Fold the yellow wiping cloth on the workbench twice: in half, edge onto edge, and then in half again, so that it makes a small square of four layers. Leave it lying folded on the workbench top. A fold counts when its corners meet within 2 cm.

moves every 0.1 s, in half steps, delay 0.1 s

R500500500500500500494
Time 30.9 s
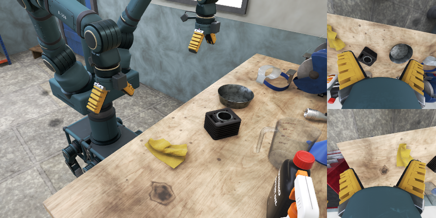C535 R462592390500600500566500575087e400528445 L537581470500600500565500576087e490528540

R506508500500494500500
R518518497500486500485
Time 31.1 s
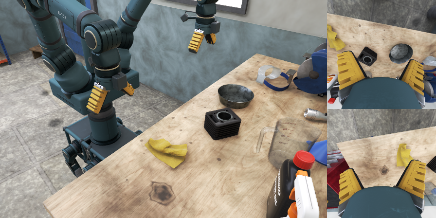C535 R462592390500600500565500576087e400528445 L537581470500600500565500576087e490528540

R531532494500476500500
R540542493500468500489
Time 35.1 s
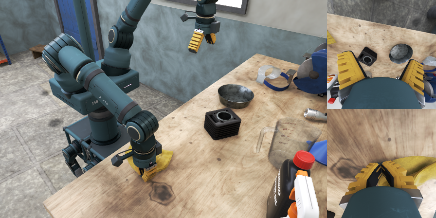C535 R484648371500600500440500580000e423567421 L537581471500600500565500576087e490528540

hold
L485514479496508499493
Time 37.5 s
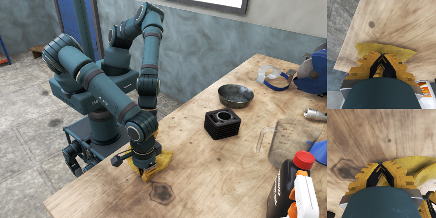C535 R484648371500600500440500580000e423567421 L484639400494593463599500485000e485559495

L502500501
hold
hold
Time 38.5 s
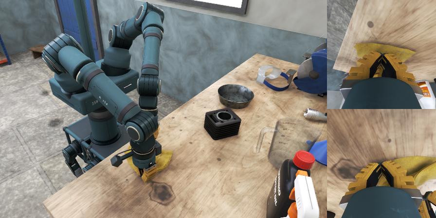C535 R484648371500600500440500580000e423567421 L484639400494593463599500485000e486560495

L499548489
L502534494500502500500
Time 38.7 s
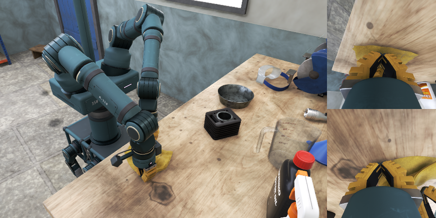C535 R484648371500600500440500580000e423568420 L484642399494593463599500485000e485562493

L503518503500508500500
L505508510500516500500
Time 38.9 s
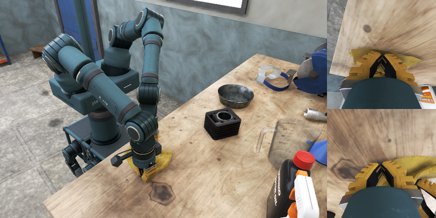C535 R484648371500600500440500580000e423567421 L484647398494593463599500484000e485565492

L511508518500528500500
L514508523500536500500
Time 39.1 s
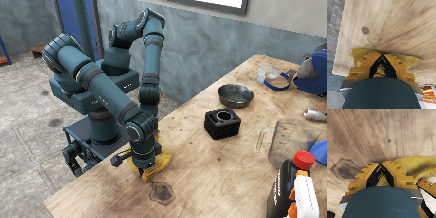C535 R484648371500600500440500580000e423568420 L484647399492593463598500479000e487565493

L517508526502538501500
L516508525502540501500
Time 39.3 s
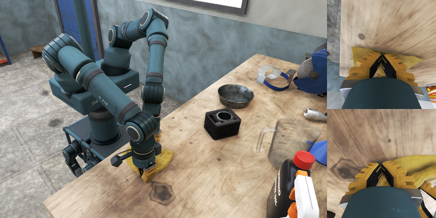C535 R484648371500600500440500580000e423568420 L485647400489592464596500471000e491566495

L516508525500540500500
L516508525500538500500
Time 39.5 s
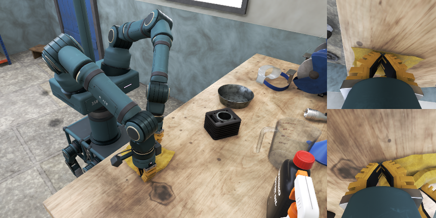C535 R484648371500600500440500580000e423568420 L487647403483593466589500455000e495568497

L514508523502532501500
L510508515502524501500
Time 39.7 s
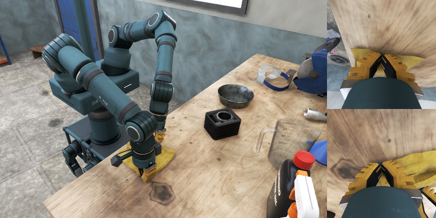C535 R484648371500600500440500580000e423568420 L488647406479592468583500444000e498569499

L505508510502514501500
hold
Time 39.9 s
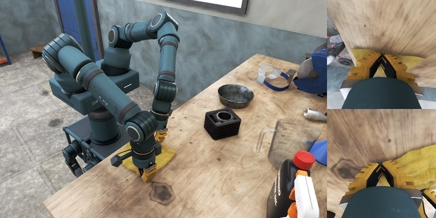C535 R484648371500600500440500580000e423568420 L489647407476593471577500437000e500570500

hold
hold
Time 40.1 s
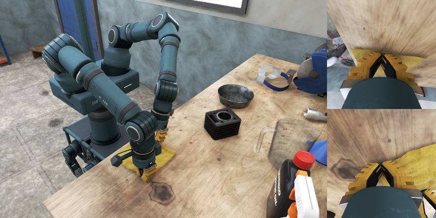C535 R484648371500600500440500580000e423568420 L490647408475593471576500435000e501571500

R499488502500498500500 L509482511502498499510
R499472512500494500513 L519454526504492499513
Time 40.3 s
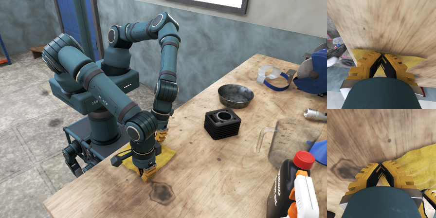C535 R484648371500600500440500580000e423568420 L490647408475593472576500435000e501571500

R498470541500490500500 L532434547506480500500
R497480576500486500526 L543432567511470499523
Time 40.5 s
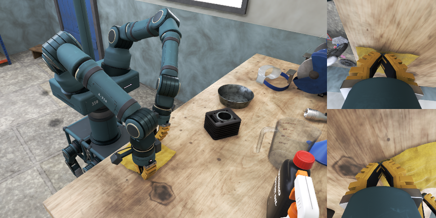C535 R484645373500600500437500578000e422565421 L492641411477593472578501438000e501567503

R496492593500484500500 L550436573513464498500e507432562
R497498591500484500500 L550438571513464498517
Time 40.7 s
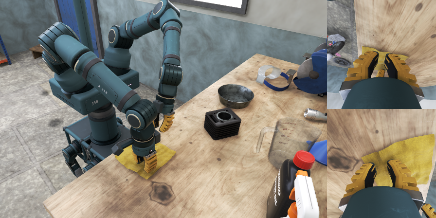C535 R484643379500600500435500576027e421560423 L495636416480594473583502445016e502560508

R497508566502486501500 L539444559513464498500
R497520539502490501500 L532446547513464498509
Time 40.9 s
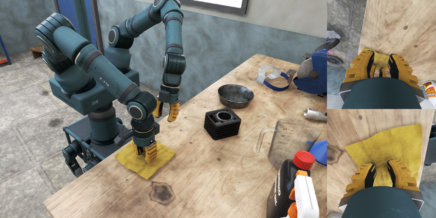C535 R483643390500600499429501571027e419554426 L502628425485596475591504459034e502553515

R499528516 L520446533515464498500
R498526501500498500500 L516448525515464498508
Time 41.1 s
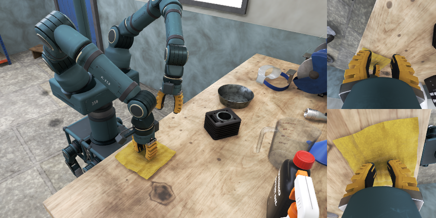C535 R483645393500600500427500569027e419553427 L504624429488597477595504468044e501548519

R482514489 L513450520513464498500
R464506475 L513450520513464498509
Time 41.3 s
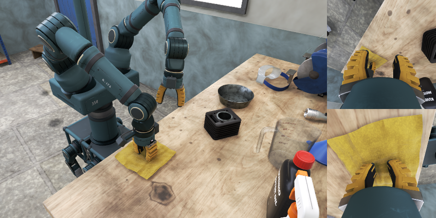C535 R483647394500600500427500568027e419554426 L506617432492598482599505485054e498544520

R443506460500502500500 L511452520513464498500
R430506453 L511450520513464498508
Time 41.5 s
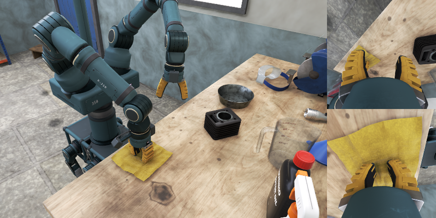C535 R479647391500600500427500568027e417553426 L507612435495599485600505497064e496541521

R423506449500504500500 L513450520513464500500
R422506446 L511450520513464500509
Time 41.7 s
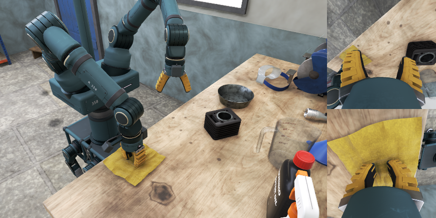C535 R471647386500600500427501569027e413553424 L509607437497599489599504511073e493539522

R422506446 L511452518513466498500
R420506445501502502500 L511452518513466498505
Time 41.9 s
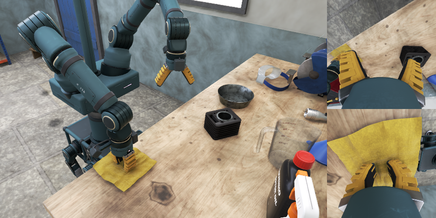C535 R464648381501600500428501569027e408552423 L510602439498600493597503523083e491537523

R421506448501504502500 L510462515511472499500
R425506449 L507474510509480498500
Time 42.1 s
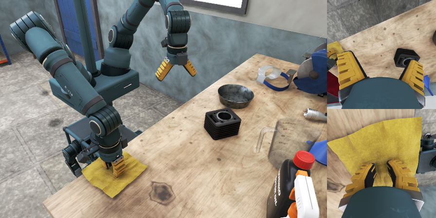C535 R456648376500600500428500570027e404552422 L511597441500600497594501535087e490535523

R437506459500502500500 L505488506504490499500
R451502467
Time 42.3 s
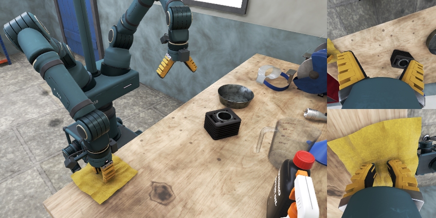C535 R449648371500600500429500570027e400552420 L512595442500600500591500540087e489535523

R472488481497502497500
R487472494492500491506
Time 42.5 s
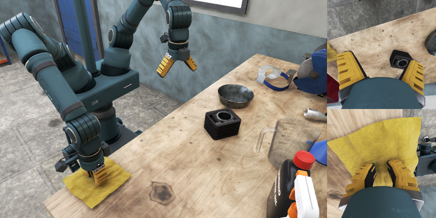C535 R445647368500600500429500571027e397552420 L512594442500600500591500541087e488535523

R488464507484498485500
R480468517479498479511
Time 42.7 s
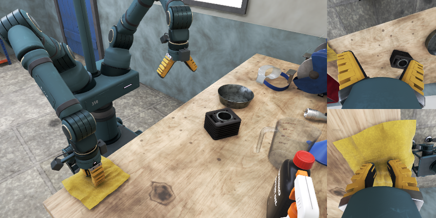C535 R444644368504600497429505571027e395550421 L512595442500600500591500541087e488535523

R475474522476498474500
R472478523475498472507
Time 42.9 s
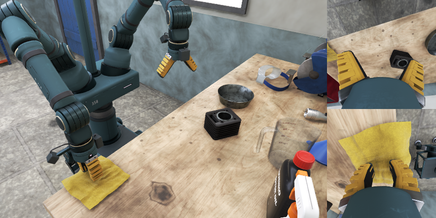C535 R442641370512599488430517569040e390545424 L512594442500600500591500541087e488535523

R469482526475498472500
R467486528475498472503
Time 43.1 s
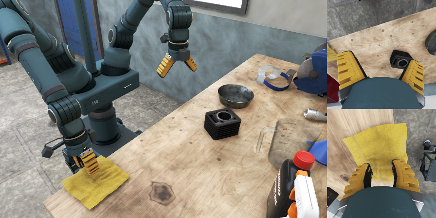C535 R439639372522595480432530566045e385540429 L512594442500600500591500541087e488535523

R464494529474496474500
R464502531474496474504
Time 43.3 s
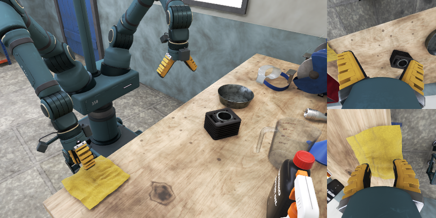C535 R436638375531591472434542563049e380536433 L512594442500600500591500541087e488535523

R463506533475498472500
R466508530475498472500
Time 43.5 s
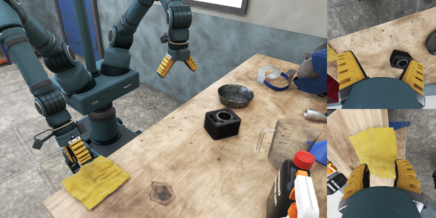C535 R432638379540584464438553557055e376533436 L512594442500600500591500541087e488535523

R472514525475498472500
R478520517474496474500
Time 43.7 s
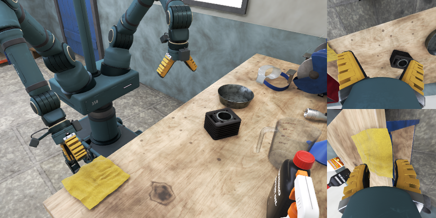C535 R428639382548577457443564552055e374532438 L512594442500600500591500541087e488535523

R486520513478498477500
R491516508484498483500
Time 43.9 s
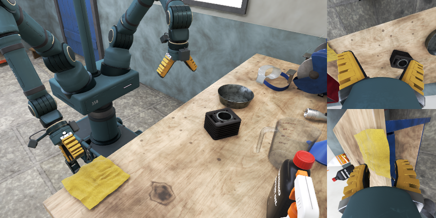C535 R427640383554570453448571547055e373533437 L512594442500600500591500541087e488535523

R497510503
R498504499497500497500
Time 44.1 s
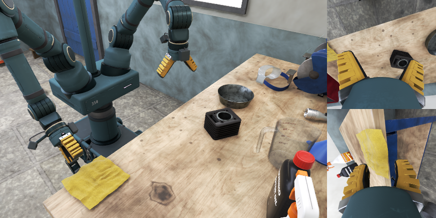C535 R426642384559562448453578541055e372535435 L512594442500600500591500541087e488535523

hold
hold
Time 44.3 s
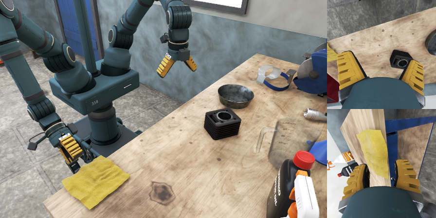C535 R425643384559562448454579541055e372535434 L512594442500600500591500541087e488535523

R510516495500498500500
R520530487
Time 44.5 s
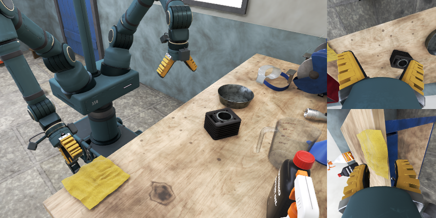C535 R425643384559562448454579541055e372535434 L512594442500600500591500541087e488535523

R525536480500498500500
R523526480500498500484
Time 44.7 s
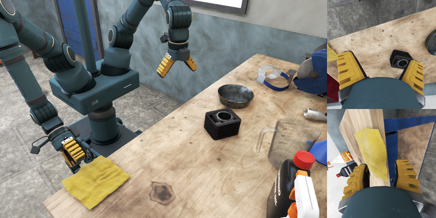C535 R428647383560562448453579540055e374538431 L512594442500600500591500541087e488535523

R522518481
R521512485
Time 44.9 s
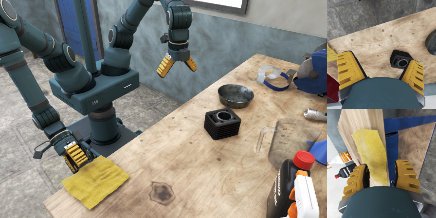C535 R430649381560562449453579540055e375541428 L512594442500600500591500541087e488535523

R514506489
R506502495
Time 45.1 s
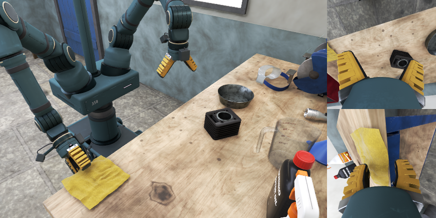C535 R432650379560562449453579540049e377542427 L512594442500600500591500541087e488535523

hold
R500500500500500500460
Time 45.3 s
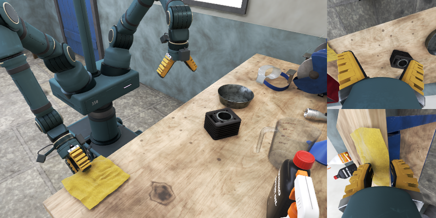C535 R433650379560562449453579540040e377543426 L512594442500600500591500541087e488535523

hold
hold
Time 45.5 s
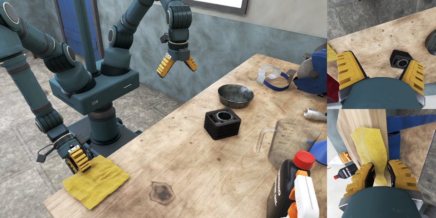C535 R433650379560562449453579540027e377543426 L512594442500600500591500541087e488535523

hold
hold
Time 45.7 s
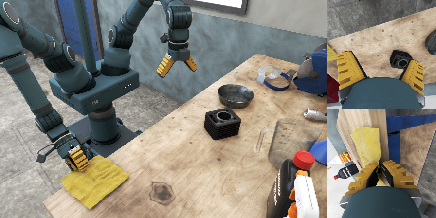C535 R433650379560562449453579540001e377543426 L512594442500600500591500541087e488535523

hold
R506486495505500506500
